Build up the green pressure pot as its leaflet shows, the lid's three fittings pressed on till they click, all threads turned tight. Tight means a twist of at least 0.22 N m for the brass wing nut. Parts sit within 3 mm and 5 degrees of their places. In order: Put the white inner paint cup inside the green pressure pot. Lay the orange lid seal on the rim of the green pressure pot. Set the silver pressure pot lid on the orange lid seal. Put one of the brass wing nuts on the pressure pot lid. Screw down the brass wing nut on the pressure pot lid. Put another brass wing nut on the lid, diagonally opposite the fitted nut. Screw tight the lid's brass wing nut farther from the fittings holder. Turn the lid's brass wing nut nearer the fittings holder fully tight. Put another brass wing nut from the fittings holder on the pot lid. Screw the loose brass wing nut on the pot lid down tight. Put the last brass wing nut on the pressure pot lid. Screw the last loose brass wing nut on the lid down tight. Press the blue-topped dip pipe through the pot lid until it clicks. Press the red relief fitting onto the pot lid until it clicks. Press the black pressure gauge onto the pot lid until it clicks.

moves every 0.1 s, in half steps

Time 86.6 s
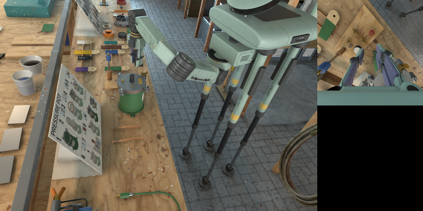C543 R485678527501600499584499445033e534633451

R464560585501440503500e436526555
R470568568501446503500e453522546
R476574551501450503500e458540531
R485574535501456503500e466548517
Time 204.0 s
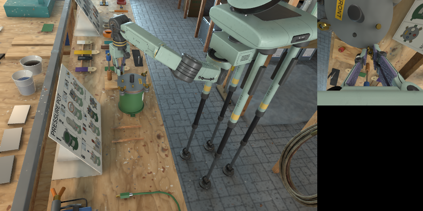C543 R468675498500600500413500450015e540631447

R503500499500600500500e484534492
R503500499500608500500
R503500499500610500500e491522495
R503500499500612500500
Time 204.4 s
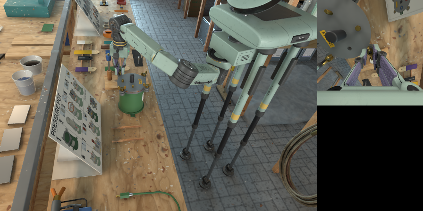C543 R468675498500600500403500524015e537637445

R501498498500614500500
R501498498500612500500
R501500498500612500500e492516499
R500500500500608500500e496506500
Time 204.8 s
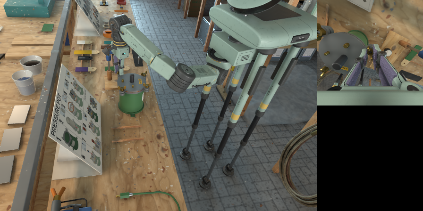C543 R468675498500600500454500589015e535642444

R500500500500610500500e502494501
R500500500500612500500
R500500500500610500500e500502500
R500500500500610500500e502496501
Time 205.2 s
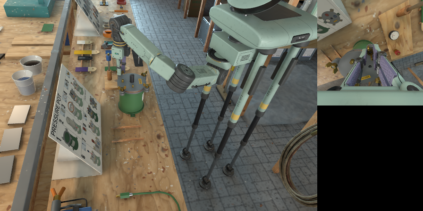C543 R468675498499600500534500594015e535642444

R500500500500612500500e500500500
R500500500500608500500e502496501
R500500500500610500500
R499500502501610498500e497500501
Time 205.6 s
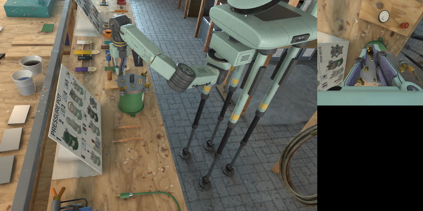C543 R467675498499600500593501538015e535642444

R499500502501612498500e499496502
R501500503500608500500
R502498501500610500500e500500500
R502498501500610500500e503498499
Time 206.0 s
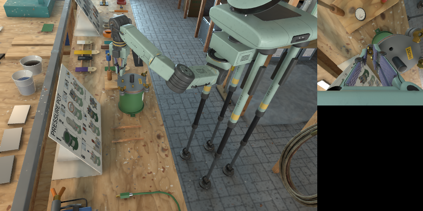C543 R467675498500600500590500456015e535642445

R502500501500608500500e502496501
R502500501501610498500e502496501
R502500501501612498500
R502500501500610500500e500498500
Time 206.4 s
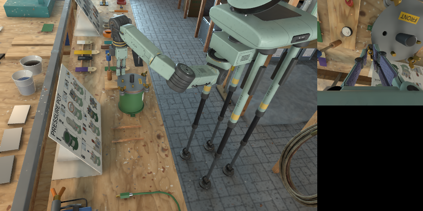C543 R467675498500600500529500404015e535643445

R502500501500610500500
R502500501500608500500e494514500
R502500501501604498500
R502500501500564500500
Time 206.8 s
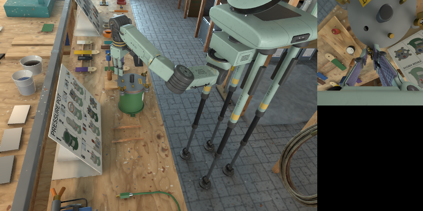C543 R467675498500600500450500413015e534644445

R502500501500524500500
hold
hold
R502498501500496500529
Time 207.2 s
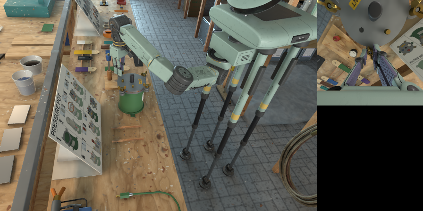C543 R468675498500600500442500419015e533645445

R502498501500492500500
R502500501501482498500
R500500500501464498500
R498500499500434500500
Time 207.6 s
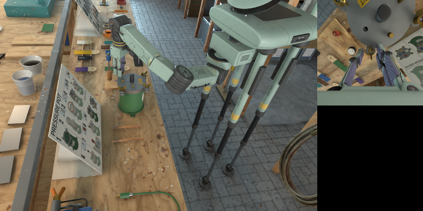C543 R468675498501600500460501408040e534644445

R500500500500406500500
R500500500500392500500
R498500499500390500500
R500498500500392500500
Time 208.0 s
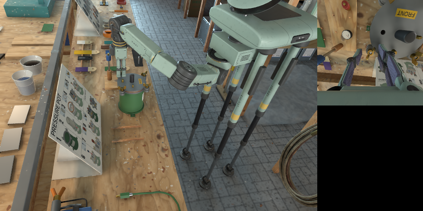C543 R468675498500600500538500408044e536639445

R500500500498390499500
R500500500500392500500e516464508
R498500499500390500500e507484503
R499498497500390500500
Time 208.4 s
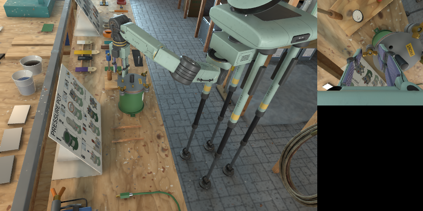C543 R467675498500600500594500466044e539633446

R500500500500392500500e503498499
R501500498500392500500e501502498
R500500500500394500500e499506497
R500500500500390500500e501502498
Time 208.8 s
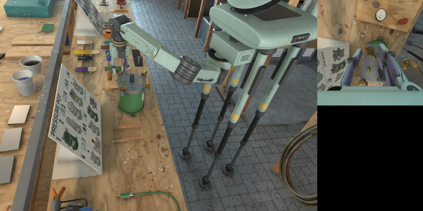C543 R467675498500600500593500537044e539633446

R500500500500392500500e501502498
R501500498500392500500e501500498
R501500498498390499500e498504499
R500500500498390499500e500500500
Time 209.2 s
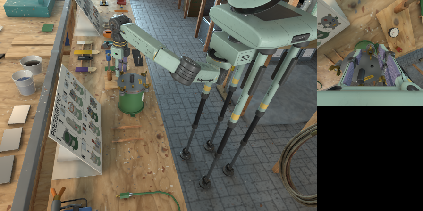C543 R468675498500600500526500597044e539634446

R500500500500394500500e504492501
R502500501500390500500e503498499
R502500501500390500500e502500501
R500500500500392500500e498504499
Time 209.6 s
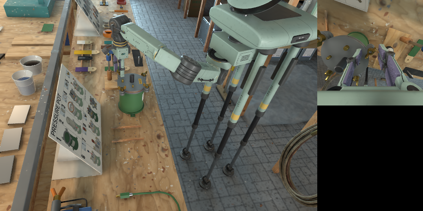C543 R468675498500600500446500584044e539633446

R500500500498390499500e500500500
R501500503500392500500e497502501
R501500503500390500500
R500500500500392500500e500500500
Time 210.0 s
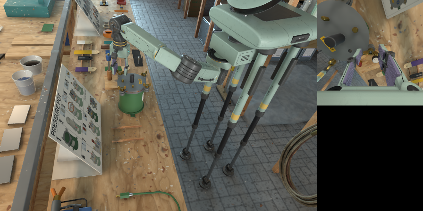C543 R468675498500600500401500517044e540632446

R500498500500392500467e498500499
R500502500500400500500
R500500500500412500460
R500498500500436500460
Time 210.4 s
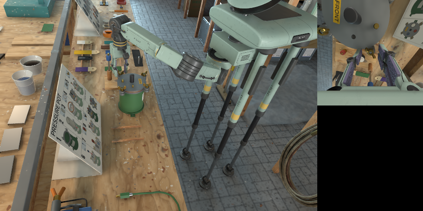C543 R468675498500600500414500449044e541629447

R500500500500460500460
R500502500500478500500
R500500500500494500460
hold
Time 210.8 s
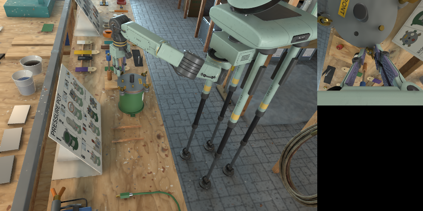C543 R468675498500600500422500437025e542627448

hold
hold
hold
R502498501501520498500
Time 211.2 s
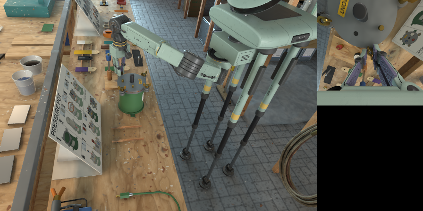C543 R468676498500600500421500439015e542627448

R502498501501542498500
R502498501500558500500e489524494
R502498501500566500500
R502498501500564500500
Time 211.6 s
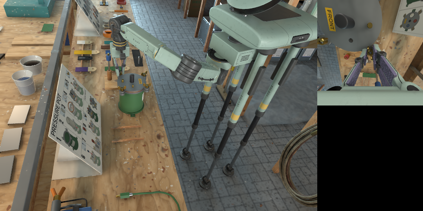C543 R468676498500600500402500478015e540632447

R502498501500560500500
R502498501500556500500
R502498501500558500500
R502498501500556500500
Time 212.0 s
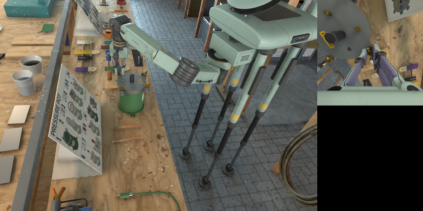C543 R468676498500600499402500521015e538635446

R502498501500556500500
R502498501500556500500
R503498499500556500500
R502498501500556500500
